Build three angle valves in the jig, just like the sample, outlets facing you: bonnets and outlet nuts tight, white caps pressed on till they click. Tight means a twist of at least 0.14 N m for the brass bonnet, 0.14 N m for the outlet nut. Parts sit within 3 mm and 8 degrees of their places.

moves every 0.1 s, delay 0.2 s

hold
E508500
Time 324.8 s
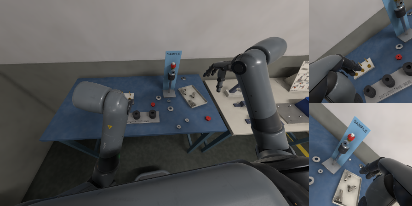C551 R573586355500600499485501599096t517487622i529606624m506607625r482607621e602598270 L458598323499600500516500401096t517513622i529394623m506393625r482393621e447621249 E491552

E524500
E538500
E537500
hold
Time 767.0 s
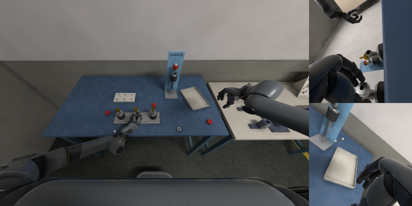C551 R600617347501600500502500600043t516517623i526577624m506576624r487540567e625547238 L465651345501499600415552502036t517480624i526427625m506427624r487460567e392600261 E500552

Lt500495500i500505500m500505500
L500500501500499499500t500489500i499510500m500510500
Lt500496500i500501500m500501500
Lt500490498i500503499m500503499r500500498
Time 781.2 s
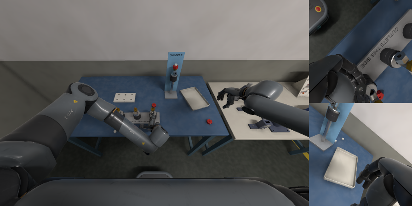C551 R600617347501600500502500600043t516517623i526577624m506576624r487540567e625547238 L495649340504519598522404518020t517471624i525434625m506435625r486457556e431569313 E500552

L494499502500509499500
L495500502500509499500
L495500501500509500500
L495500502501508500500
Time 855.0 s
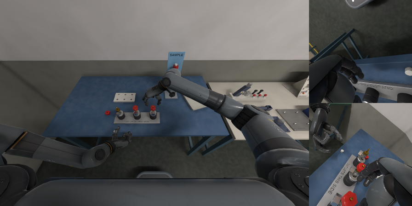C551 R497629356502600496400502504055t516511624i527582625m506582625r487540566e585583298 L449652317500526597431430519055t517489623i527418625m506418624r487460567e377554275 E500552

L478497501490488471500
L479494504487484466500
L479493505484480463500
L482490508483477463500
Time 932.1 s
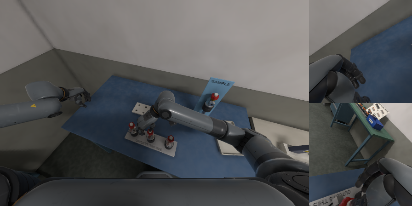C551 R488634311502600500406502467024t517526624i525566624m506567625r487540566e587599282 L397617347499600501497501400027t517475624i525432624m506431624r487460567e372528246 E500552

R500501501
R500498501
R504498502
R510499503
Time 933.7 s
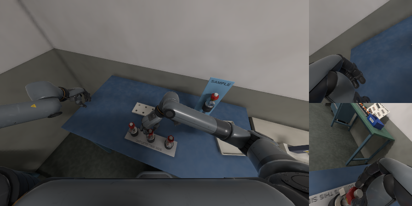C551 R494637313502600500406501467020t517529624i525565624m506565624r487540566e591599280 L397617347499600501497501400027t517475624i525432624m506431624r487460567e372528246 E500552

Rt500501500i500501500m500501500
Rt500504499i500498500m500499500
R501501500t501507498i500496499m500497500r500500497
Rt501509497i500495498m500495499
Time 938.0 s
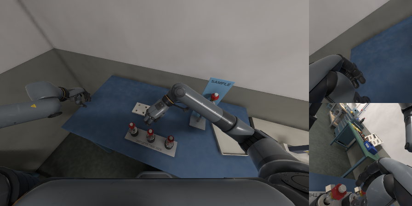C551 R496627321467594494422470445027t517525624i526569624m506568625r487541567e592597280 L398618347499600501497501400027t517475624i525432624m506431624r487460567e372528246 E500552

R501499498503490537500
R503503496504491531500
R506507496505493523500
R507510496505496515500
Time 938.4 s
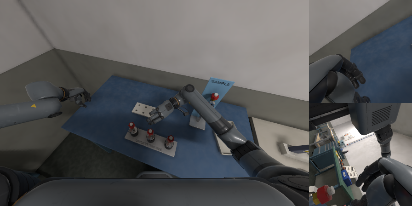C551 R495624321422561487462438432027t517525624i526569624m506568625r487541567e586606273 L397617347499600501497501400027t517475624i525432624m506431624r487460567e372528246 E500552

R504507497503498508500
hold
hold
hold
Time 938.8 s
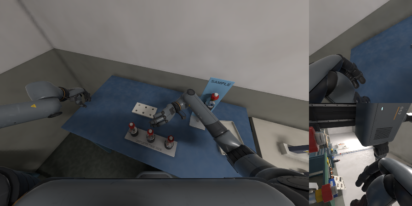C551 R497627320412545485479436426027t517525624i526569624m506568625r487541567e582610270 L397617347499600501497501400027t517475624i525432624m506431624r487460567e372528246 E500552

R504496490493503497500t500498500i500502500m500503500
R508491479486507494500t500492500i501508500m500508500
R513486468481511491500t500487500i501513500m500513500
R517482460476514489500t500483500i502516500m500516500
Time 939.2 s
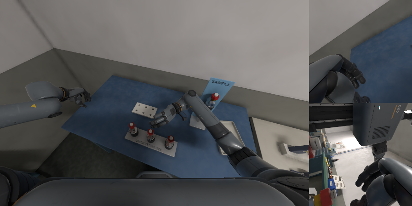C551 R498626317413547485475431432030t517524624i526570624m506570625r487541567e584610267 L398618347499600500497500400027t517475624i525432624m506431624r487460567e373528246 E500552

R523481458472518487500t500485500i501515500m500515500
R530482460471520486500
R541485471473521485500e543457439
R551489484475521484500i500501500e539447447
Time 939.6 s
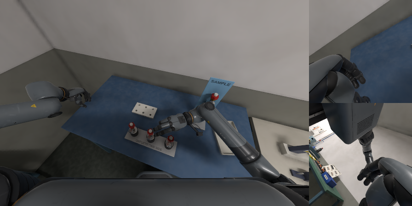C551 R507619301419557486449420470065t517506624i527588625m506588625r487541567e598607246 L397617347499600501497501400027t517475624i525432624m506431624r487460567e372528246 E500552

R557494494479520484500e529446456
R560497502482518484500e520449464
R562499508485518485500e512455471
R563500511487518485500e507461477
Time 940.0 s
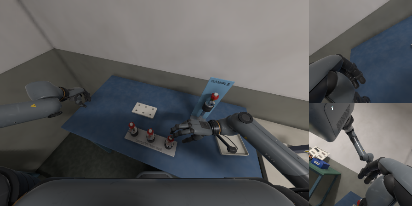C551 R530614294431571488428432516071t517503624i528590625m506590625r487541567e614586222 L397617347499600501497501400027t517475624i525432624m506431624r487460567e372528246 E500552

R563501514488517486500e505468483
R563502516490516486500e503475489
R563503517492517486500e502477493
R563503518492517486500e503478496
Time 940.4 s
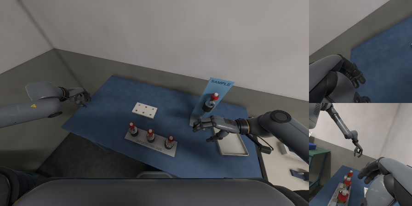C551 R557614299444582490425454547071t517503624i528590625m506590625r487541567e618568211 L398617347499600501497501400027t517475624i525432624m506431624r487460567e373528246 E500552

R563503519493518486500e500492496
R563503519494520485500e499496496
R562503518494522485500e499498497
R562502518494524485500e498505498
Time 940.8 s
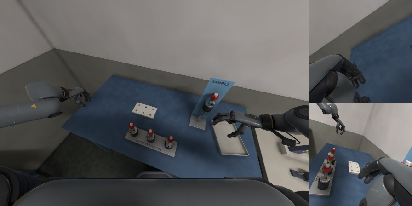C551 R584616306459591493433476571071t517503624i528590625m506591625r487541567e619561208 L397617347499600501497501400027t517475624i525432624m506431624r487460567e372528246 E500552

R561502518495527485500e497509497
R557502517496531484500e496509495
R547501513496537484500e494509491
R534499509496542485500e494505489
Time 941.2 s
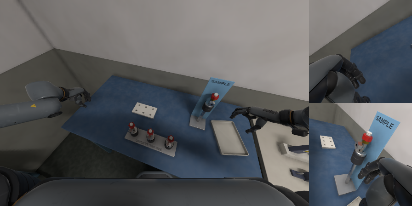C551 R611617314477597496462495592071t517503624i528590625m506591625r487541567e618562207 L397617347499600501497501400027t517475624i525432624m506431624r487460567e372528246 E500552

R518498505498540488500e492514490
R506497503500536490500e492520493
R502497501501529492500e495514498
R502498501501520495500
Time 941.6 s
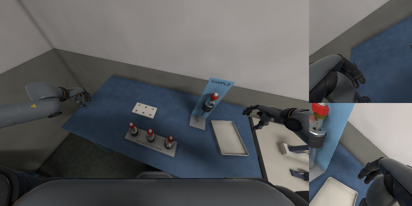C551 R623617317494600498519503598071t517503624i528590625m506591625r487541567e616566204 L397617347499600501497501400027t517475624i525432624m506431624r487460567e372528246 E500552

R501500501501510497500
hold
hold
R501500500500500500500
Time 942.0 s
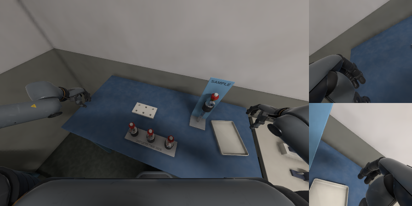C551 R624616317501600500543500590071t517503624i528590625m506591625r487541567e614571203 L397618347499600501497501400027t517475624i525432624m506431624r487460567e372528246 E500552

hold
R500500500
hold
hold
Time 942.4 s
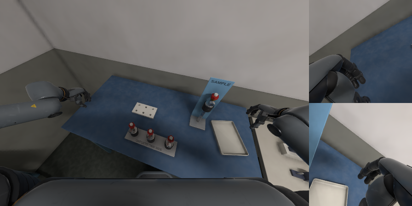C551 R624616317501600500543500590071t517503624i528590625m506591625r487541567e614571203 L398618347499600501497501400027t517475624i525432624m506431624r487460567e372528246 E500552

hold
hold
hold
hold
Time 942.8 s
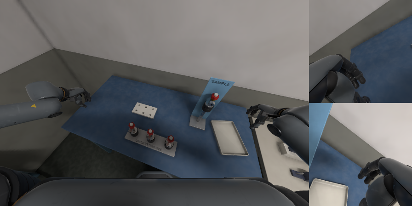C551 R624616317501600500543500590071t517503624i528590625m506591625r487541567e614571203 L397618347499600501497501400027t517475624i525432624m506431624r487460567e372528246 E500552

done
